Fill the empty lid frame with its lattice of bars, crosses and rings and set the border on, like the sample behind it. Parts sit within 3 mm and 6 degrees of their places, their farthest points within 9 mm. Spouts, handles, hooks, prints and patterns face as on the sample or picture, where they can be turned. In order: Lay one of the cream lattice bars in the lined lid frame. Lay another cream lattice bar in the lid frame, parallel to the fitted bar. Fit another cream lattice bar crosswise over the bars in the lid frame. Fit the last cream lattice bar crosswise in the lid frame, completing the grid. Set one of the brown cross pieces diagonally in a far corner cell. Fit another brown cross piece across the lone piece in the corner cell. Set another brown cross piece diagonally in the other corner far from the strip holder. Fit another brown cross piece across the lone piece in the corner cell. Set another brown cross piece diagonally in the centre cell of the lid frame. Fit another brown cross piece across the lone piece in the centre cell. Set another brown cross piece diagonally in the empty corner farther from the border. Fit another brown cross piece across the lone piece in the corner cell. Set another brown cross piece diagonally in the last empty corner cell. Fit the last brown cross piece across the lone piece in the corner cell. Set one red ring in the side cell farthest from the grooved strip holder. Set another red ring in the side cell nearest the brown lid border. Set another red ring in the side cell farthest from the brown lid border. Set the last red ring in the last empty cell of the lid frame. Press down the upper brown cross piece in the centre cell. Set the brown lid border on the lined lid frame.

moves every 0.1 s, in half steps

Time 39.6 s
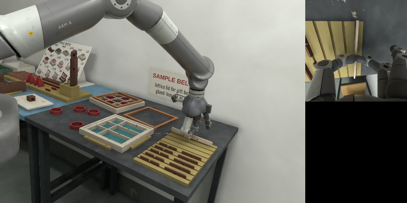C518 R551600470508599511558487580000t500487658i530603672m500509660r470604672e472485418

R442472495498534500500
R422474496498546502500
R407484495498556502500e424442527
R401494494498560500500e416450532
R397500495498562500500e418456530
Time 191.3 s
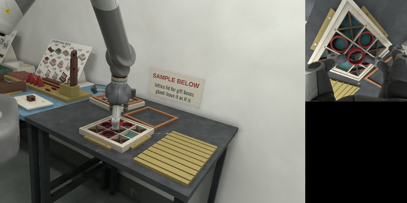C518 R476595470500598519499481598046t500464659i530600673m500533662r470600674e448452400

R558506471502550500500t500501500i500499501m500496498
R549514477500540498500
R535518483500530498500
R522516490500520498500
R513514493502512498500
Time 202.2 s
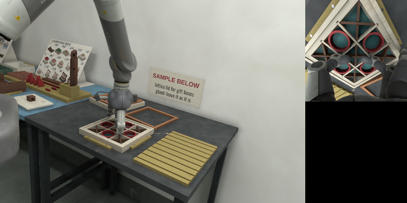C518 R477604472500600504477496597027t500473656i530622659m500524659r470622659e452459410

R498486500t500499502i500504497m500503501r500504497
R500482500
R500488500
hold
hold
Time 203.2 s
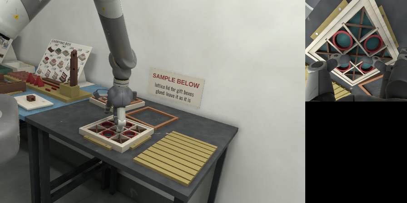C518 R475601471499600504467496594030t500473658i530624658m500526660r470625657e452458407

R483500477498458498500
R482500471498450498500
R480500469498444498500
R482500469497448496500
R483500473497456496500
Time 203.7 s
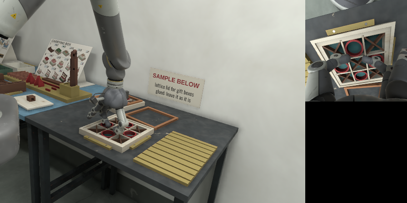C518 R471601463500600501428499569030t500473658i530624658m500526660r470625657e452455402

R486500480498466498500
R491504485498476500500
R494506491498486500500
R497508496498492500500
R498508498
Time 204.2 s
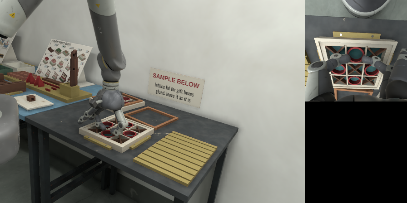C518 R468602459501600500415501552030t500473658i530624658m500526660r470625657e452455401

R500510500
R500508500
R500508500
Rm500500501
R502506500
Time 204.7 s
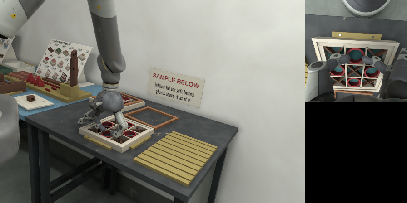C518 R468603459501600500415501552030t500472658i530624658m500525659r470625657e452456402

hold
hold
R500500498
R500494498
R500486498m500501502
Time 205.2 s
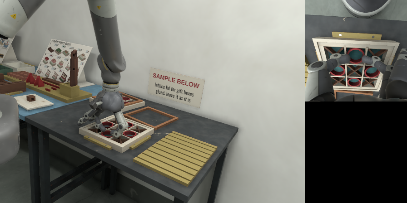C518 R468603459500600499415501552030t500472658i530624658m500526660r470625657e452455402

R500482500m500500501
R500488500m500500499
hold
Rm500500499
hold
Rt500504500m500496500
R500496500t500505500m500495500
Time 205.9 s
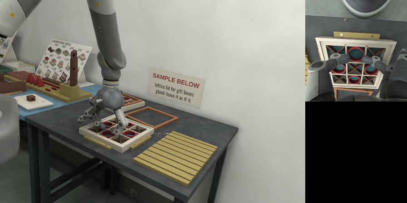C518 R468601459500600499415501552029t500473658i530624658m500525660r470625657e451454400

R500490500t500501500m500499500
R502484502t500501499i500499500m500498499r500499501
R507482507t500501500i500501499m500498500r500500499
R519486517502502500500t500500499i500501499r500499500
R531492525t500502499i500499500m500495499r500497503
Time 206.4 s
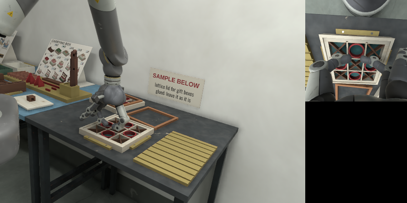C518 R470597461501600500415501553022t500476658i530622660m500521660r470621660e450453399

R548496540500502502500t500501500i500503497m500499500r500503497
R563498551501504504500t500503500i500501499m500497499r500503498
R575502561503504504500t500501501m500502501r500504496
R582502566503504504500i500503497
R584500570503504504500i500505496
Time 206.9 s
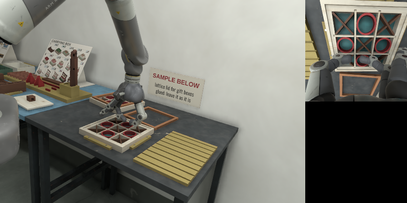C518 R488597476497600501417497555019t500477658i530619662m500519660r470623658e461464405

R586500569504504501500
R584500568504504501500
R584500568502504502500i500505496
R584500570504504501500
R582502570504504501500i500502498
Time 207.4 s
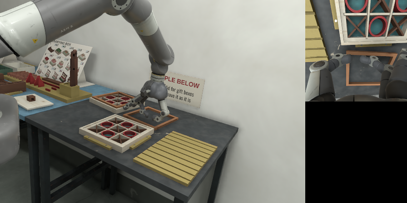C518 R511597495494600503419493558020t500477658i530624658m500520660r470624657e472482416

R577514561504504501500
R565528555504504501500
R551528543
R536522530502502498500
R524516518502502498500
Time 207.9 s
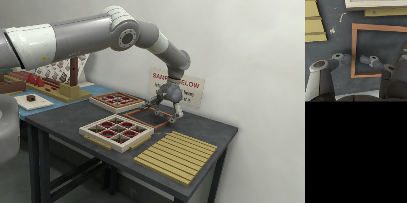C518 R527602508492600505421491561020t500477658i530625657m500520660r470624657e476505428

R512512510
hold
hold
hold
hold
